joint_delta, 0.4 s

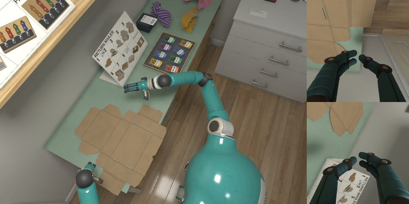R joints 73 78 -13 115 64 -60 8, 642 -239 1047, 84 35 -42, 21 50 84, 4, tips 0 -11 145, 12 10 147, -12 10 147. L joints 114 74 -57 94 86 -90 -45, 625 241 981, 38 -7 -92, 4 100 -5, 4, tips 0 11 146, 12 -10 147, -12 -10 147. Torso joints 345. Base. Camera 218 178 2032, 23 -37 -90, -90 -43 -5

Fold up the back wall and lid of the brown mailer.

R643494346450579397350499i500500501m500500501 L499500500500500501500499i500500500m500500500 B500500500
